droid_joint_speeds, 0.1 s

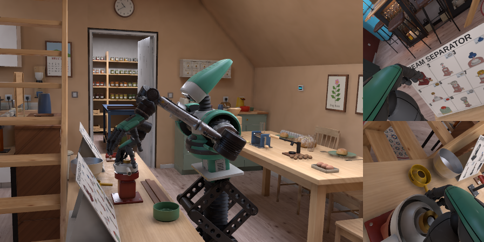R joints 126 6 -114 102 93 -92 142, 446 6 174, 0 4 -100, 59 -81 -3, 96, tips 15 -13 122, 21 110 122, 4 109 124, -13 105 122, -28 102 104. L joints 81 79 -44 109 74 -90 36, 490 392 329, 0 0 -100, -98 -20 0, 96, tips 15 12 123, 21 -106 124, 4 -106 125, -13 -107 122, -28 -104 102. Torso joints 243. Base. Camera 627 1655 598, -26 -96 -12, -96 26 2

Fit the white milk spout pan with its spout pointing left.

[-0.04, -0.01, -0.02, -0.01, -0.03, 0.02, 0.01, 0.03, 0.000, 0.000, 0.000, 0.000, 0.000, 0.000, 0.000, 0.000, 0.000, 0.000, 0.000, 0.000, 0.000, 0.000, 0.000, -0.01, -0.01, -0.01, -0.02, -0.01, 0.01, -0.01, 0.00, 0.000, 0.000, 0.000, 0.000, 0.000, 0.000, 0.000, 0.000, 0.000, 0.000, 0.000, 0.000, 0.000, 0.000, 0.000, 0.002, 0.000, 0.000, 0.00]
